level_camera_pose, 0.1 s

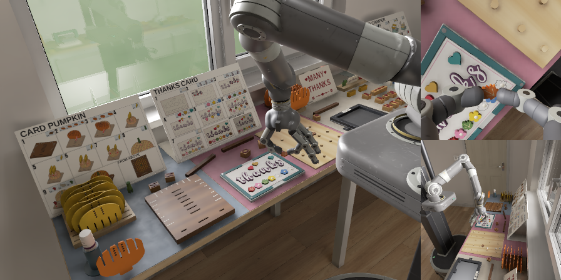R 194 635 950, 7 100 -2, 92 -7 -39, 16, tips 0 -21 158, 30 104 171, 0 18 161, -30 105 171. Base. Camera 701, -5 51 86, 99 10 0
R549659487507600498592493461016t500500500i500500500m500500500r500500500 B500500500

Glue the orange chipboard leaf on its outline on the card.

R543663477509600498595491469001t500503499i500499501m500496498
